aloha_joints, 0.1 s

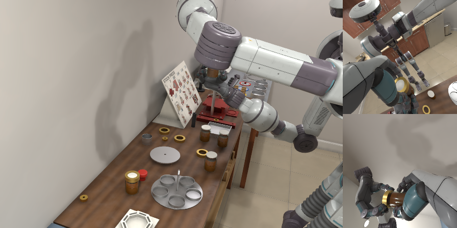R joints 19 13 -14 123 120 -26 33, 555 -11 442, -12 70 71, 99 16 0, 48, tips 21 23 153, 34 92 155, 8 92 155. L joints 119 23 -85 89 140 -111 -100, 556 -5 502, -3 0 -100, 100 3 -3, 49, tips 22 -24 153, 33 -94 154, 9 -93 155. Torso joints 525. Base. Camera 307 1305 862, 27 -86 -43, -94 -33 7
[2.077, 0.398, -1.492, 1.552, 2.451, -1.931, -1.753, 0.41, 0.022, -0.024, 0.153, 0.033, -0.094, 0.154, 0.009, -0.093, 0.155, 0.332, 0.228, -0.248, 2.147, 2.098, -0.446, 0.579, 0.40, 0.021, 0.023, 0.153, 0.034, 0.092, 0.155, 0.008, 0.092, 0.155, 0.525, 0.000, 0.000, 0.000]

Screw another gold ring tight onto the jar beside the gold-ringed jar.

[2.084, 0.371, -1.494, 1.543, 2.439, -1.992, -1.831, 0.29, 0.021, -0.058, 0.144, 0.031, -0.075, 0.151, 0.009, -0.077, 0.150, 0.336, 0.232, -0.250, 2.148, 2.100, -0.450, 0.583, 0.28, 0.024, 0.058, 0.144, 0.032, 0.074, 0.150, 0.008, 0.074, 0.149, 0.524, 0.000, 0.000, 0.000]
